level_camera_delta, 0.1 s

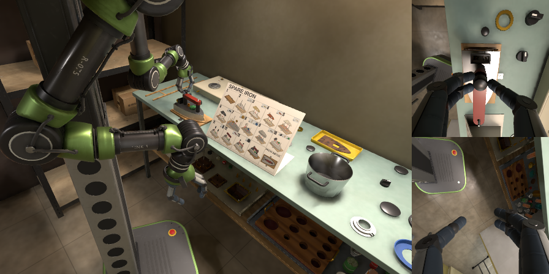R -21 623 535, 29 95 11, 89 -31 33, 49, tips 0 -34 146, 12 32 147, -12 32 147. L -90 629 1322, -1 100 -1, 78 1 63, 22, tips 0 21 145, 12 -18 146, -12 -18 146. Base. Camera 775, 3 59 81, 100 -4 0

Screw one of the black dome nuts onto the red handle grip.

R500500500500500500501t500500500i500500500m500500500 L501500501502461499496t500500501i500504500m500504500 B500500500
